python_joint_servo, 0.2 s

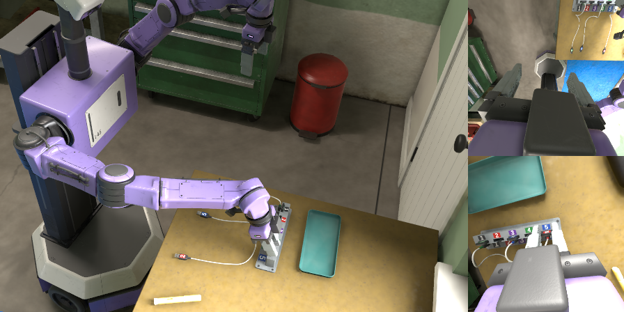R joints 101 13 72 43 -57 -79 42, 740 -139 70, 37 6 -93, 17 -99 0, 25. L joints 149 -3 18 32 63 -160 84, 521 155 424, 0 0 -100, 0 -100 0, 94. Torso joints 567. Camera 959 -1032 1407, -25 63 -73, 90 43 6
right.servo_j([1.762, 0.231, 1.262, 0.756, -0.988, -1.377, 0.739])
right.gripper.move(0.025)
left.servo_j([2.597, -0.059, 0.318, 0.559, 1.099, -2.789, 1.472])
left.gripper.move(0.094)
torso.move(0.567)

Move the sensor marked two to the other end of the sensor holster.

right.servo_j([1.793, 0.219, 1.269, 0.734, -0.954, -1.423, 0.742])
right.gripper.move(0.000)
left.servo_j([2.597, -0.058, 0.318, 0.560, 1.098, -2.787, 1.471])
